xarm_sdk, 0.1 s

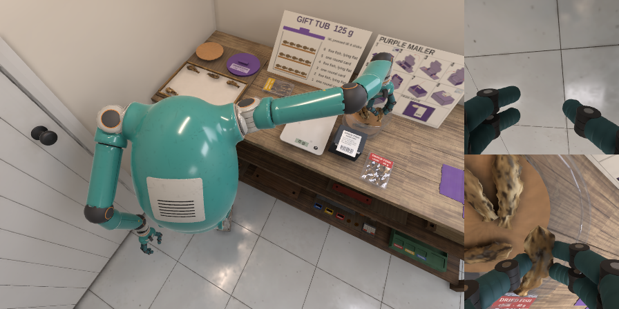R 256 -812 866, -23 -38 -90, 14 -93 35, 14, tips 0 -17 145, 12 15 147, -12 14 146. L -250 251 340, -30 -11 -95, 77 -61 -17, 39, tips 0 29 146, 12 -28 146, -12 -28 146. Base. Camera -454 -212 1678, 51 4 -86, 4 -100 -3
right.set_servo_cartesian([256.4, -812.1, 866.0, 158.6, 15.7, 2.7])
right.set_gripper_position(96)
right.move_thumb(0.0, -17.2, 145.4)
right.move_index(11.5, 14.6, 146.9)
right.move_middle(-11.5, 13.6, 146.4)
left.set_servo_cartesian([-250.3, 251.4, 340.4, -169.6, 15.8, 54.7])
left.set_gripper_position(265)
left.move_thumb(0.0, 28.7, 145.8)
left.move_index(11.5, -27.8, 146.3)
left.move_middle(-11.5, -27.8, 146.3)
base.move(0.0, 0.0, 0.0)

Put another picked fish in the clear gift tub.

right.set_servo_cartesian([255.7, -815.9, 837.4, 157.9, 16.6, 8.0])
right.set_gripper_position(3)
right.move_thumb(0.0, -8.7, 142.6)
right.move_index(11.5, 7.5, 144.7)
right.move_middle(-11.5, 6.6, 143.4)
left.set_gripper_position(269)
left.move_thumb(0.0, 28.4, 145.4)
left.move_index(11.5, -28.1, 146.4)
left.move_middle(-11.5, -28.1, 146.4)
base.move(0.0, -0.1, 0.0)
